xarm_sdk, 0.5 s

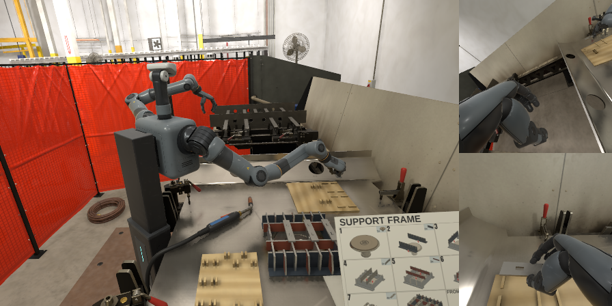R 719 -526 129, 47 20 -86, 32 -95 -5, 9, tips 16 29 123, 25 64 125, 6 45 64, -13 42 57. L 516 241 424, 0 -1 -100, -92 39 0, 45, tips 17 -16 123, 26 -78 125, 6 -77 125, -15 -78 121. Base. Camera -541 -1021 714, 65 68 -34, 70 -71 -5
right.set_servo_cartesian([718.6, -526.4, 129.4, -177.0, -30.3, 17.2])
right.set_gripper_position(78)
right.move_thumb(16.4, 29.2, 123.2)
right.move_index(25.1, 64.3, 124.6)
right.move_middle(5.6, 44.7, 63.6)
right.move_ring(-13.5, 42.2, 56.8)
left.set_servo_cartesian([516.2, 240.9, 424.2, -179.9, -0.5, -112.7])
left.set_gripper_position(397)
left.move_thumb(17.2, -16.2, 123.2)
left.move_index(26.4, -77.8, 124.6)
left.move_middle(5.6, -77.3, 124.8)
left.move_ring(-15.4, -78.1, 120.6)
base.move(0.0, 0.0, 0.0)

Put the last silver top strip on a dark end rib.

right.set_servo_cartesian([595.4, -554.0, 129.0, -175.9, -30.1, 19.1])
right.set_gripper_position(0)
right.move_thumb(22.3, 56.1, 113.2)
right.move_index(23.1, 37.6, 112.7)
right.move_middle(5.6, 44.8, 63.5)
right.move_ring(-13.4, 43.3, 56.0)
left.set_servo_cartesian([514.7, 240.7, 424.8, -179.9, -0.4, -112.7])
left.move_thumb(17.1, -16.3, 123.2)
left.move_index(26.6, -78.5, 124.6)
left.move_middle(5.6, -77.5, 124.8)
left.move_ring(-15.4, -78.1, 120.4)
base.move(0.2, 0.0, 0.0)
